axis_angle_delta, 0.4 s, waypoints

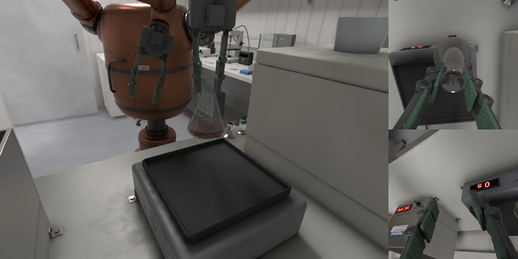R 436 186 219, 56 -3 -83, -41 86 -31, 55. L 468 381 273, -1 -1 -100, -40 92 0, 35. Camera 990 493 409, -86 -24 -45, -28 96 1

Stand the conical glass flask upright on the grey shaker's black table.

right position: -2.7 4.3 -6.2; rotation: -0.22 -0.72 0.66 20.2; gripper: 2.8
left position: 10.6 3.4 -0.6; rotation: 0.05 -0.05 1.00 14.0; gripper: 0.0
